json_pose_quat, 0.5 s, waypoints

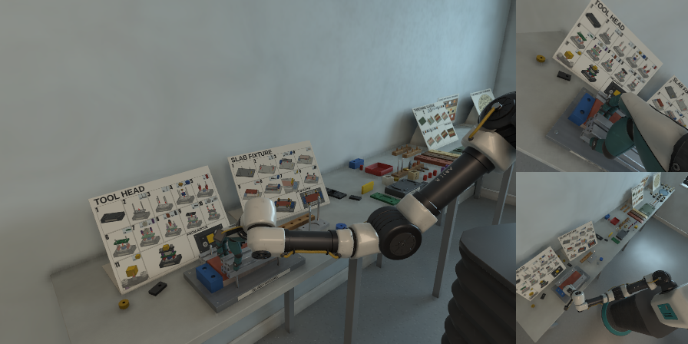R 611 -368 119, 5 -9 -99, 52 -85 10, 39, tips 16 19 124, 24 72 125, 6 72 125, -10 43 56, -22 42 51. Base. Camera 614 412 664, -11 -93 -35, -99 13 -4
{"arm": {"position": [0.611, -0.368, 0.119], "rotation": [0.049, 0.962, 0.269, 0.014], "gripper": 0.039, "thumb": [0.016, 0.019, 0.124], "index": [0.024, 0.072, 0.125], "middle": [0.006, 0.072, 0.125], "ring": [-0.010, 0.043, 0.056], "little": [-0.022, 0.042, 0.051]}, "base": [0.000, 0.000, 0.000]}

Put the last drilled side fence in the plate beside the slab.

{"arm": {"position": [0.611, -0.368, 0.120], "gripper": 0.056, "thumb": [0.016, 0.007, 0.124], "index": [0.023, 0.084, 0.126], "middle": [0.006, 0.083, 0.125], "ring": [-0.010, 0.042, 0.058], "little": [-0.021, 0.041, 0.051]}}
